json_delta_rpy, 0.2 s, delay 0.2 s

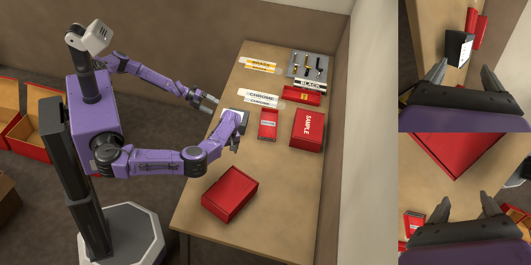R 574 -109 150, 0 0 -100, -100 -2 0, 70. L 629 235 107, 79 -51 -35, 29 -19 94, 80. Base. Camera 117 -1070 1440, 21 64 -74, 96 -29 2

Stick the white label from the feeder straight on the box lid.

{"right": {"grip": 0.75}, "left": {"position": {"x": 20.3, "y": -11.4, "z": -14.1}, "rotation": {"roll": -0.2, "pitch": -0.5, "yaw": 0.0}, "grip": 0.42}}
